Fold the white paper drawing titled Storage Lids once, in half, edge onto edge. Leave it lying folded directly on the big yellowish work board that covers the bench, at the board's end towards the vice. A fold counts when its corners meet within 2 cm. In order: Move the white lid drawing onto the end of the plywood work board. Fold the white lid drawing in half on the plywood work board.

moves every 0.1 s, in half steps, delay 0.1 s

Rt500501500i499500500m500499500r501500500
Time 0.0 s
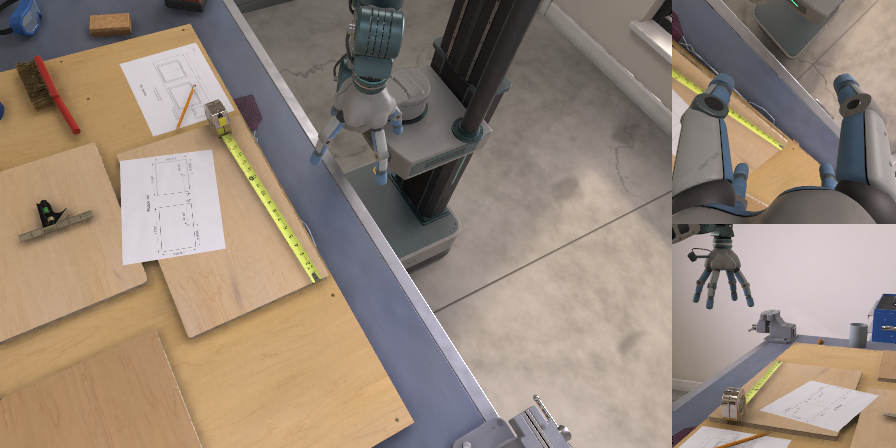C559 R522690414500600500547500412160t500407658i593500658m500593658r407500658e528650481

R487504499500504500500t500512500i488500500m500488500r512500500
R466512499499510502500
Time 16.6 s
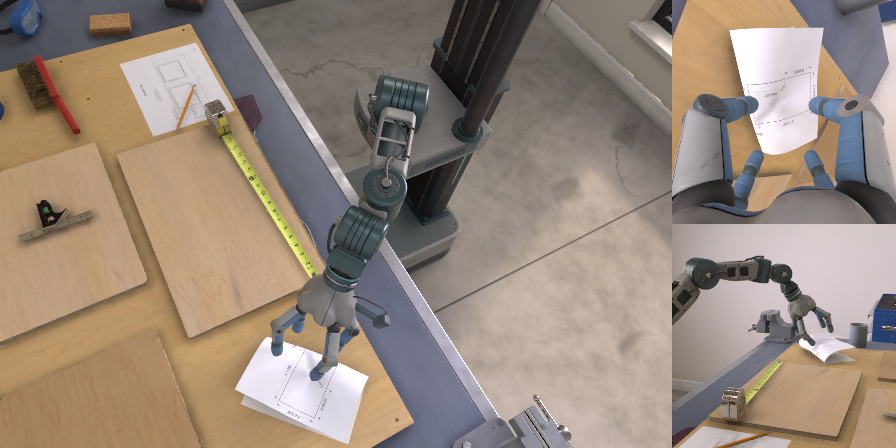C559 R501723319470581450410459487101t500440658i559500658m500560657r441500658e540671421

R486464477491500505500m500509500
R492480484
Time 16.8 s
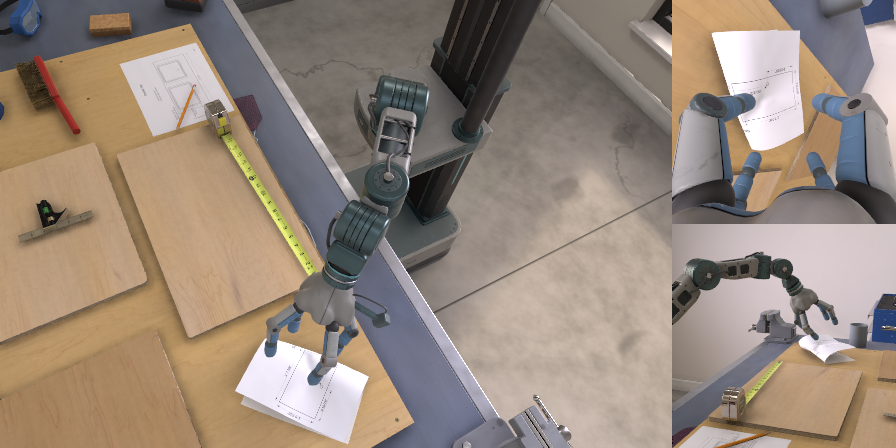C559 R499718317469579447411457488111t500435658i565500658m500565658r435500658e540672419

R498496495497500501500
hold
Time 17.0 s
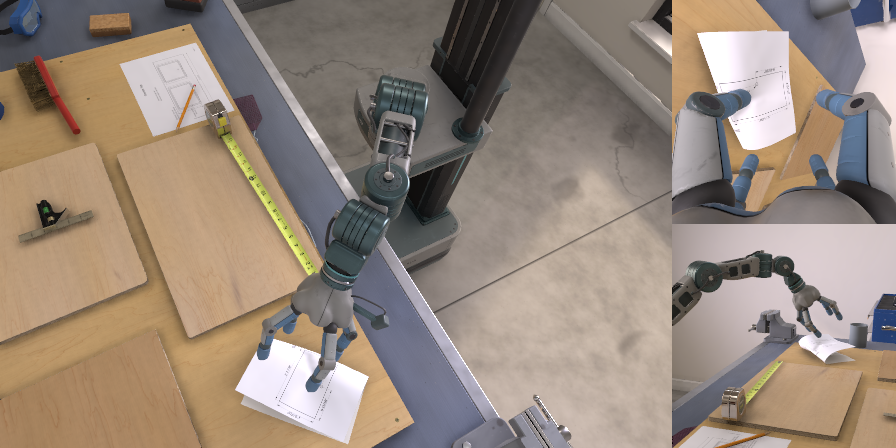C559 R499716316468578447411456488119t500431658i569500658m500569658r431500658e540673418

R499498502
R501500498t500494500i507500500m500507500r493500500
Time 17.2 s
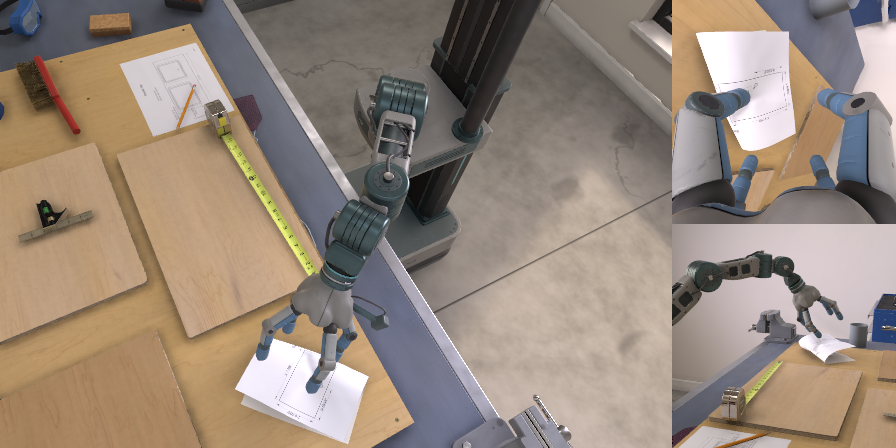C559 R499716316468578446411456489120t500430658i570500658m500570657r430500658e540673419

R505508493500496500500t500493500
R509516489500492500500
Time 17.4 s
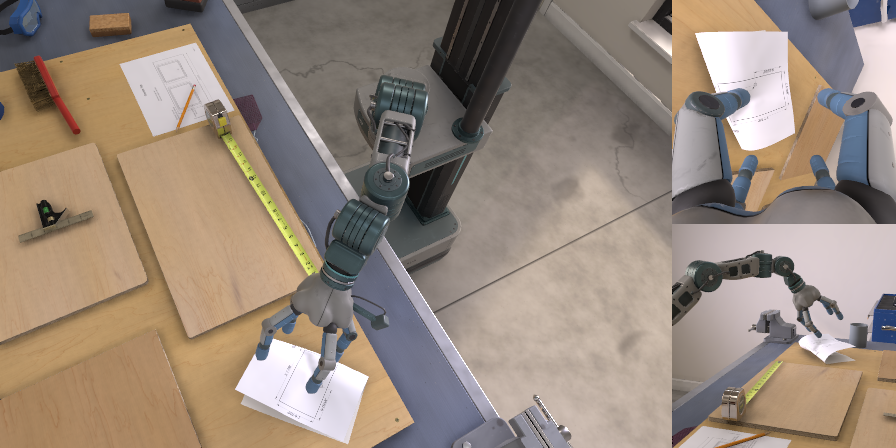C559 R499716315468578446411456489123t500429658i571500658m500571658r429500658e540673419

R513526479499486502500
R517536470497480501500
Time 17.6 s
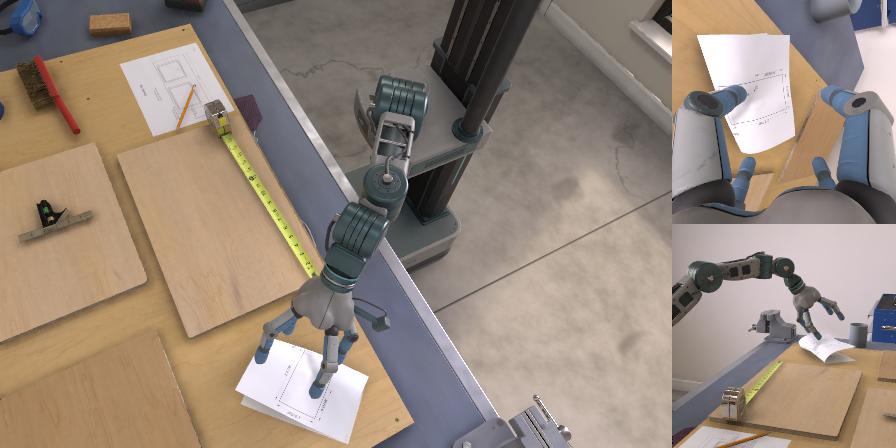C559 R500718314470578444412455485133t500423658i576500658m500576658r424500658e539674418

R520542469498480499500
R516544477498482499500
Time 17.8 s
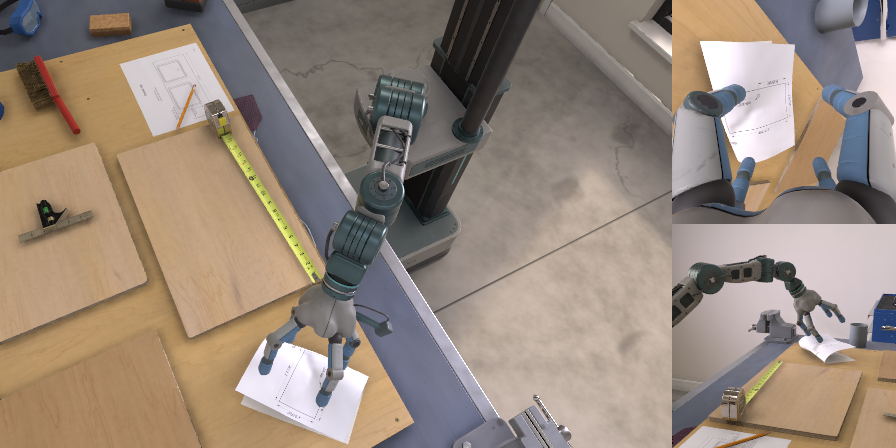C559 R502722311473577442413455480134t500423658i576500658m500576658r424500658e538675418

R514548488497486501500
R506550500
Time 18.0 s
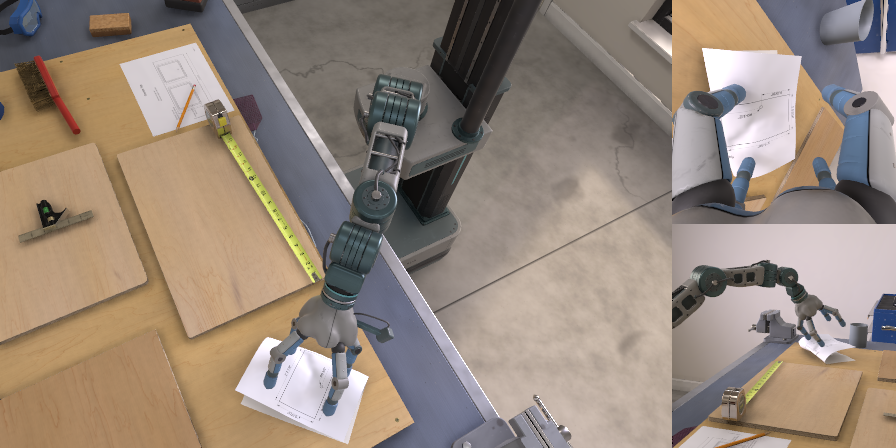C559 R504727308477577441414455475134t500423658i576500658m500576658r424500658e537677417

R504540506
R504528506
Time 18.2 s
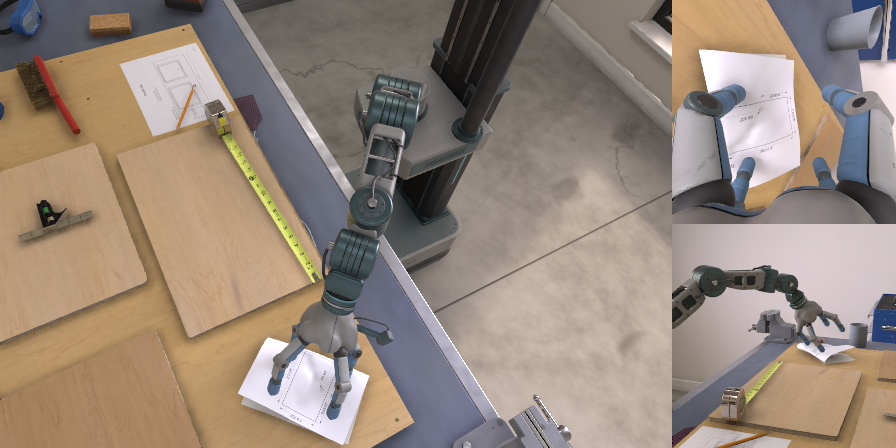C559 R505733308478576439415454473134t500423658i576500658m500576658r424500658e536676417

R501520503
R499518502
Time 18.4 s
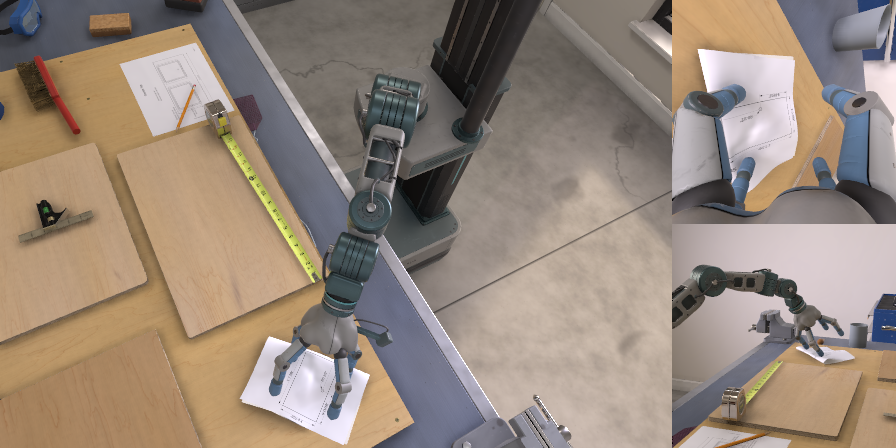C559 R505735308478576439415454473134t500423658i576500658m500576658r424500658e536676417

R500514500
R500512500
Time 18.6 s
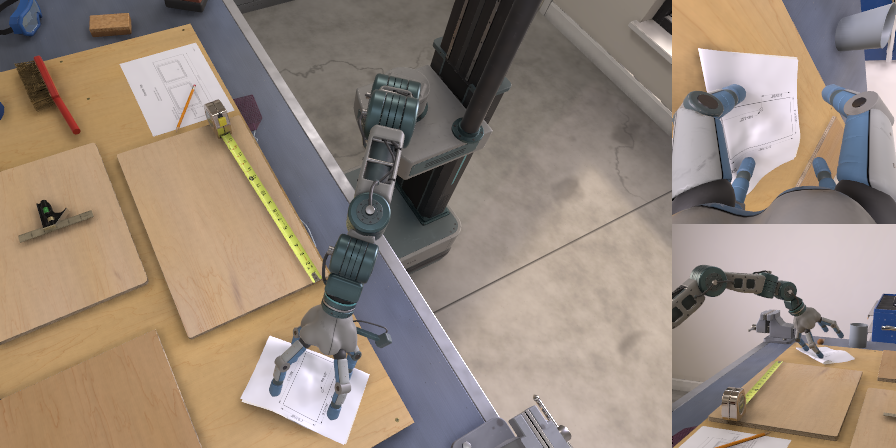C559 R505737308478576439415454473133t500424658i576500658m500576658r424500658e536676417

R500506500
R500496500
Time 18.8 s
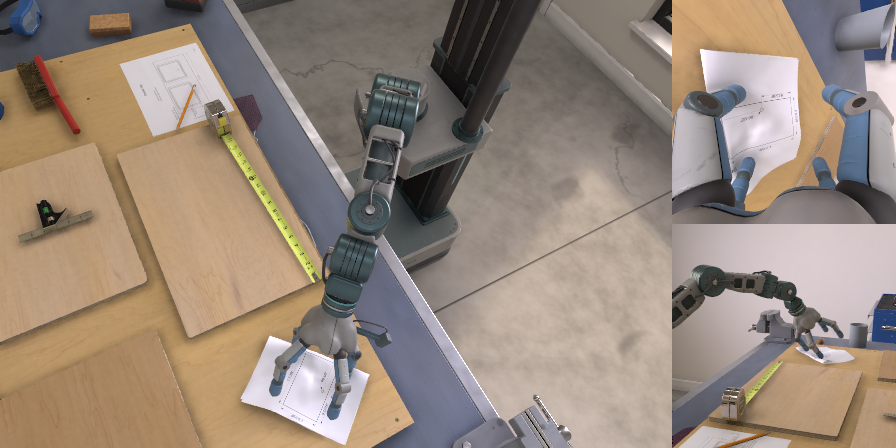C559 R505737308478576439415454473133t500424658i576500658m500576658r424500658e536676417

R500474500
R499448502
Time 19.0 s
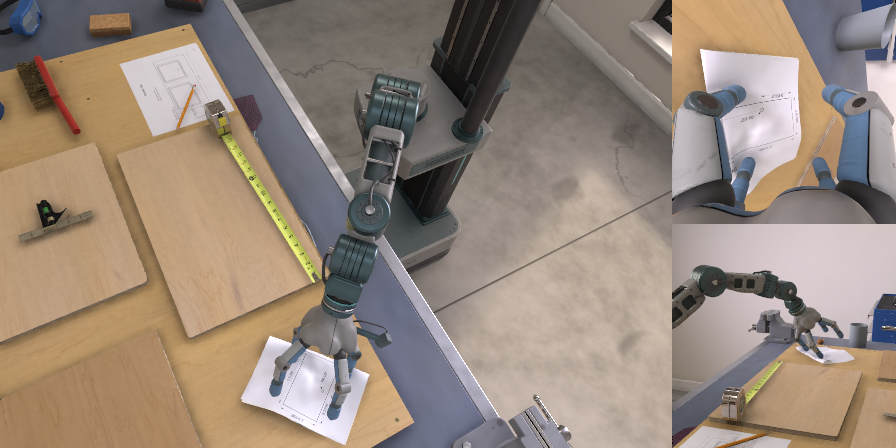C559 R505736308479577440415455472134t500423658i576500658m500576658r424500658e536676417

R501440507
R502446510
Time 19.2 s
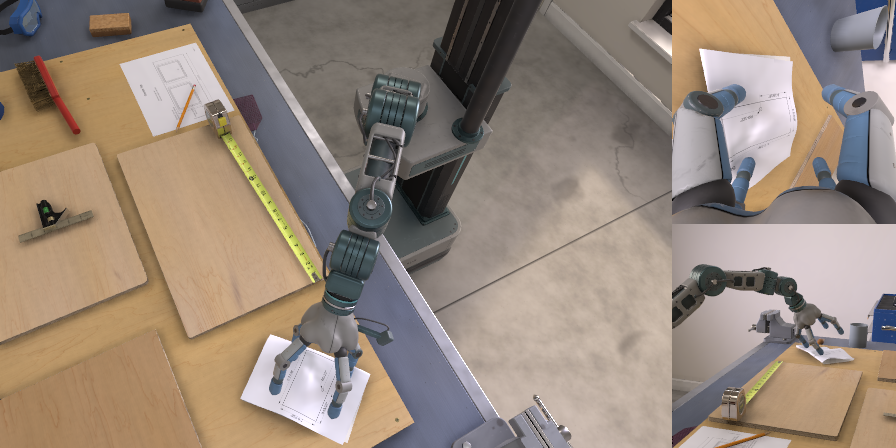C559 R505730309478576439415454473134t500423658i576500658m500576658r424500658e537674419

R501468507
R501488503
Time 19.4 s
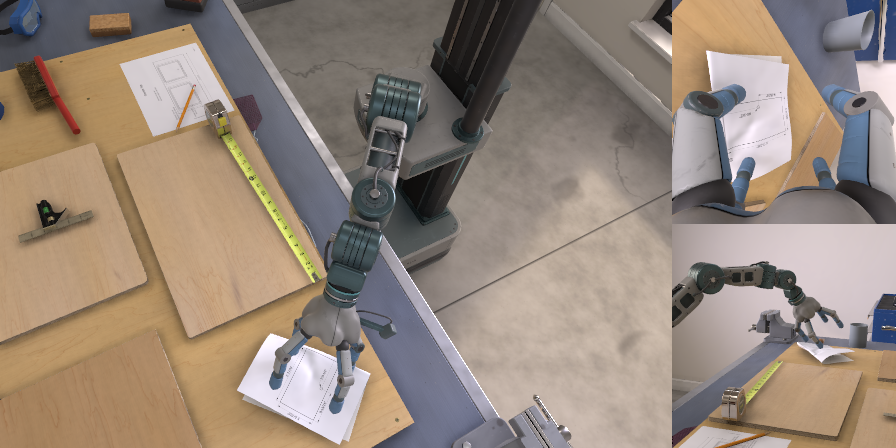C559 R505726310478576439415454473134t500423658i576500658m500576658r424500658e537674419

hold
hold
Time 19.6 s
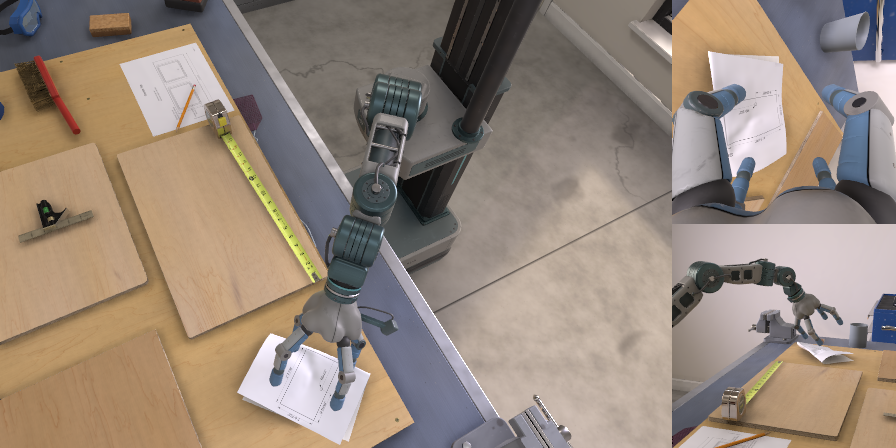C559 R506724310478576439415454473134t500423658i576500658m500576658r424500658e537673419

hold
hold
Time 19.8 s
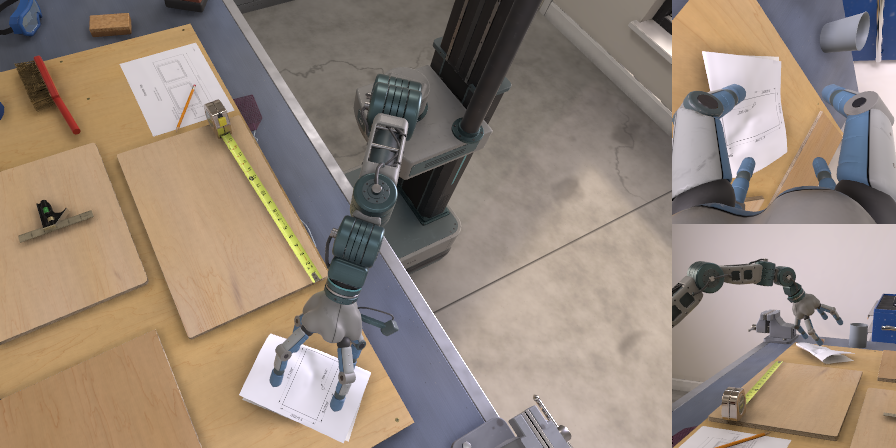C559 R506724310478576439415454473134t500423658i576500658m500576658r424500658e537673419

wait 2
R488502503503500499500t500496500i504500500m500505500r496500500
R476504505t500493500i507500500m500507500r493500500
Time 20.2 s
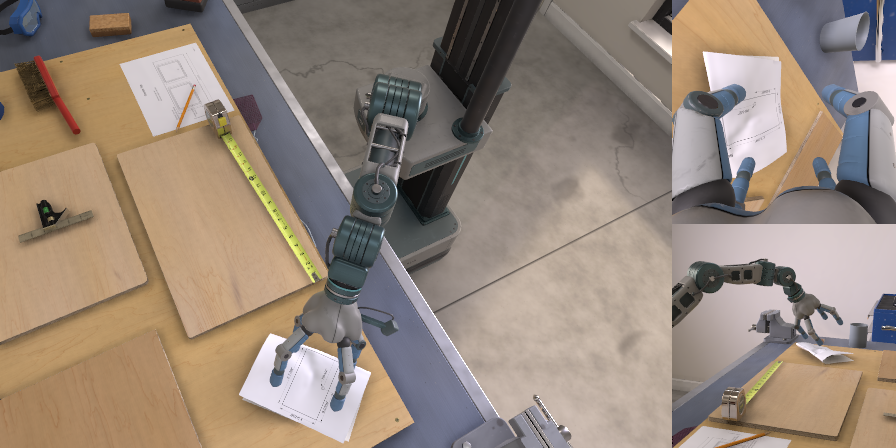C559 R506724310478577439415454472134t500423658i576500658m500576658r424500658e537673419

R464512509503502499500t500494500
R462520512503502497500
